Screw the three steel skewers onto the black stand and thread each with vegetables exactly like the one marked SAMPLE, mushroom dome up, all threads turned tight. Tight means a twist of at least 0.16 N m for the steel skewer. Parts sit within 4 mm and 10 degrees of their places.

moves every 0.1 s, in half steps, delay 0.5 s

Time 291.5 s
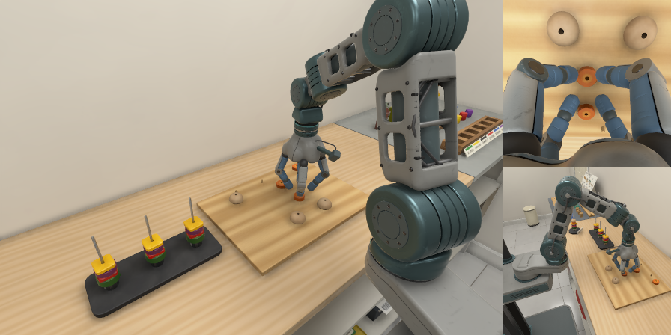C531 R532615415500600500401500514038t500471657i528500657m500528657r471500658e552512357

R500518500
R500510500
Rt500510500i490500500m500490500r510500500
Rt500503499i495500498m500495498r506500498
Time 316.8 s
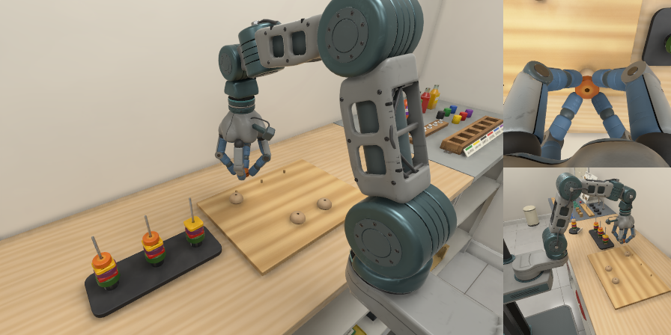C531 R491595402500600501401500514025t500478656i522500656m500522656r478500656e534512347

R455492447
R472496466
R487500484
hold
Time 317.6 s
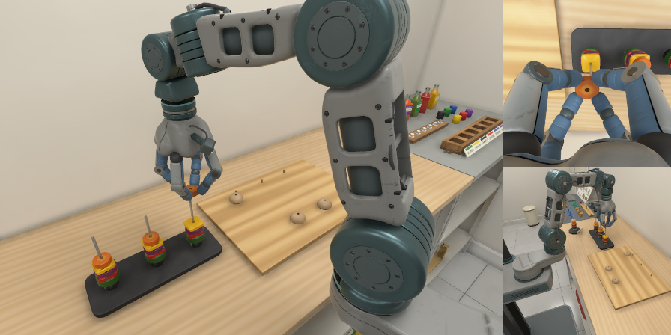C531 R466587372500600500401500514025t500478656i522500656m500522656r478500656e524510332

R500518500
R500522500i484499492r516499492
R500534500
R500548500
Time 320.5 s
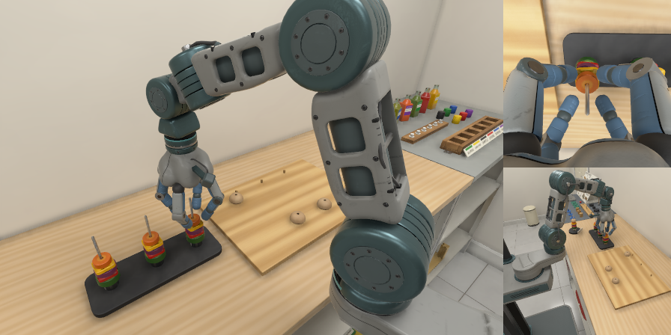C531 R465602372500600500401500514041t500470657i530500657m500530657r470500657e521512334

R539516574500534500500
R540534577500536500500
R539552572500536500500
R538562571500534500500
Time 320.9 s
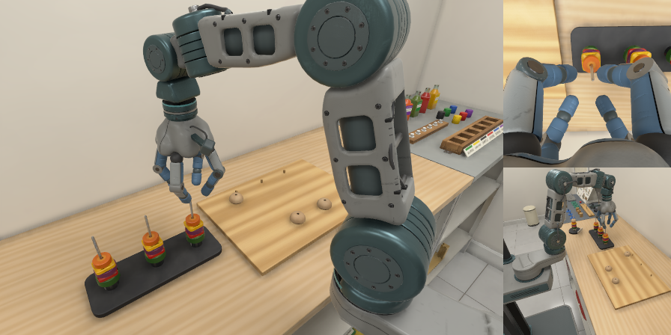C531 R467587375499600500402499518044t500469657i531500657m500531657r469500657e525510332

R536568569500534500500
R535572566502532501500
R534570564502530501500
R531562556502526501500
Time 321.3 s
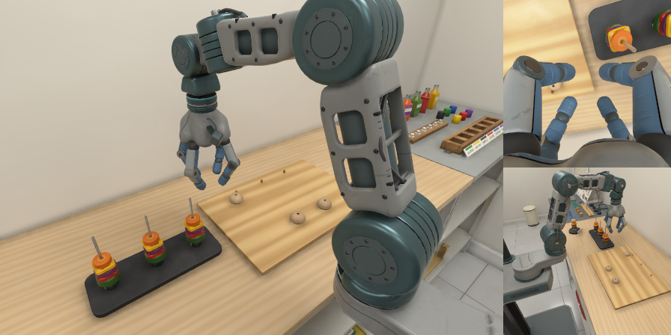C531 R475591390500600500410500543048t500467657i534500657m500534657r466500657e526512340

R523546542502520501500
R514528524502512501500
R507512511502506501500
hold
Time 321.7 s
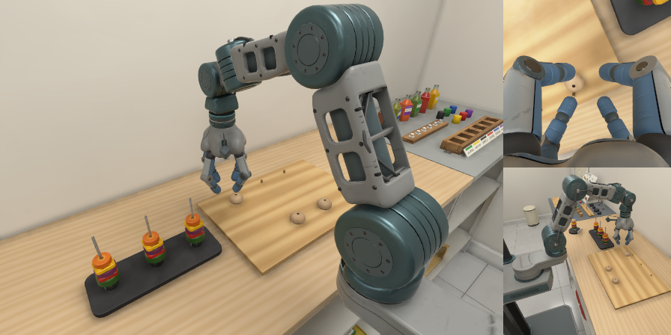C531 R483606405500600499423500564048t500466657i534500657m500534657r466500657e525516350

hold
hold
hold
R500512500
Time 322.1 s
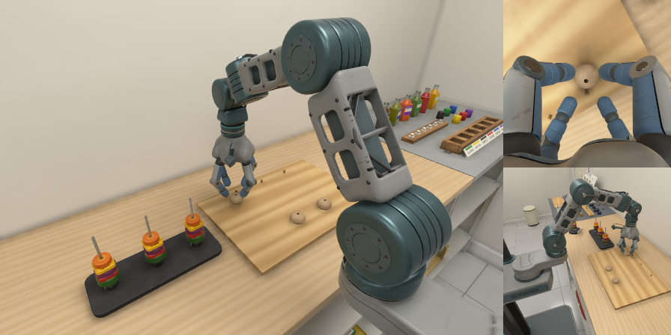C531 R487615413500600500432500573048t500466657i534500657m500534657r466500657e524520358

R500524500
R500530500
R500530500
R500526500
R500518500
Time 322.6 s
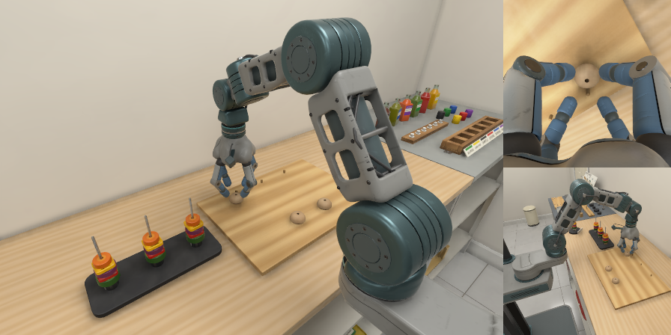C531 R487615413499600500432499573048t500466657i534500657m500534657r466500657e525520358

R500508500
Rt500505500i495500500m500494500r505500500
Rt500501500i498500500m500498500r502500500
Rt500505498i492500497m500492497r508500497
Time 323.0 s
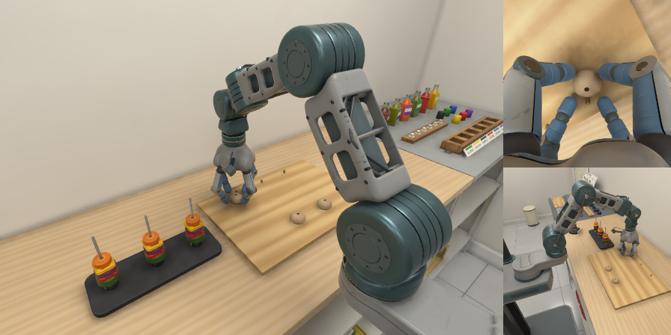C531 R487622413500600500432500573048t500466657i534500657m500534657r466500657e523522360

Rt500509497i486500495m500486495r514500495
Rt500510496i485500494m500485494r515500494
R500494500t500507498i489500496r511500496
R500484500
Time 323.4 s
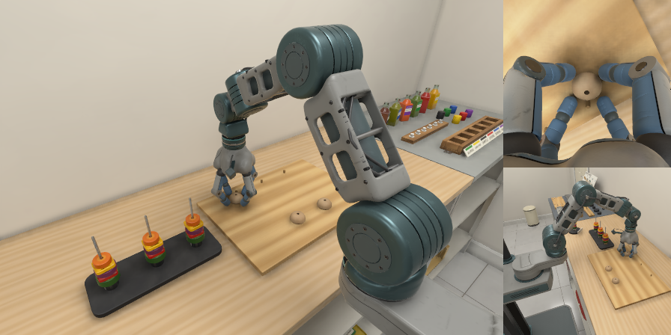C531 R487623413500600500432500573044t500468657i532500657m500532657r468500657e523523361

R500470500m500490496
R500460500
R500462500
R500474500
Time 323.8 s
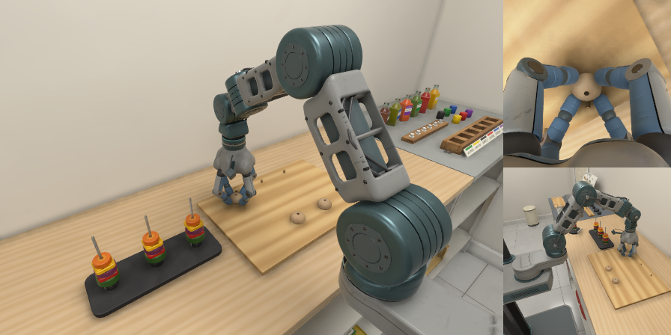C531 R487623413500600500432500573034t500472656i526500655m500526655r474500655e523523361

R500486500
hold
hold
hold
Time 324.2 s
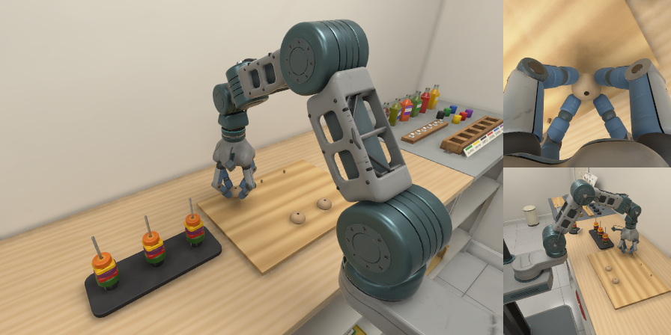C531 R487616413499600500432499573034t500473656i526500655m500526655r474500655e524521359

R493492491
R482480480
R463464461501498498500
R450450445501496498500
R442442432500494500500
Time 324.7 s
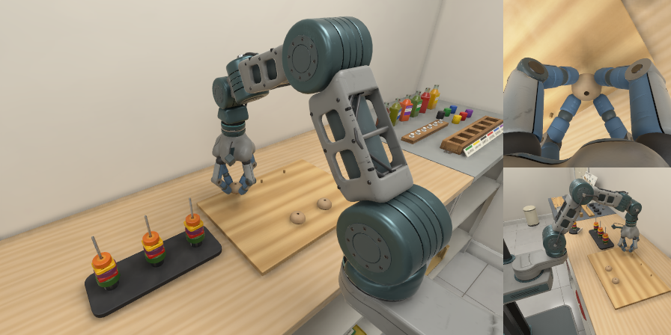C531 R487614413499600500432500573034t500473656i526500655m500526655r474500655e525520358

R441438429
R440438431498496499500
R438438430498496499500
R436442430498496499500
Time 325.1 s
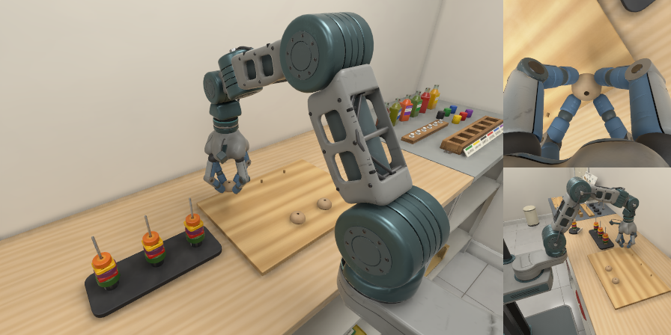C531 R482608407500600500431500573034t500472656i526500655m500526655r474500655e524519354

R437450428500494500500
R438470430
R440488431500496500500
R436498425498496499500
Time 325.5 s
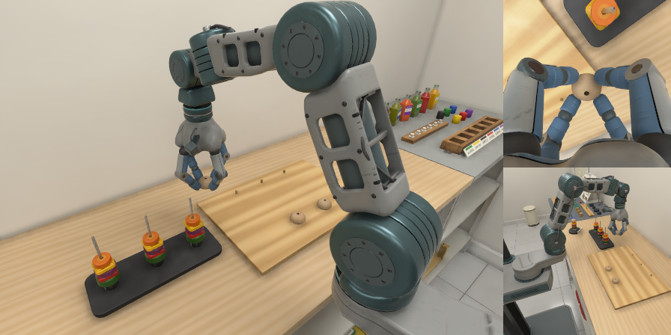C531 R469595392500600500429500570034t500473656i526500655m500526655r474500655e520515344

R429504421498494499500
R424504417500494500500
R427506415499494502500
R430504419499494502500
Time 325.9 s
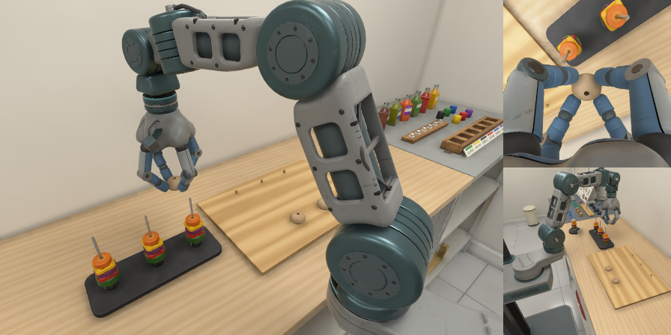C531 R455586377500600501427500568034t500473656i526500655m500526655r474500655e515515336

R435504427
R452504444500496500500
R470502466
R488500487
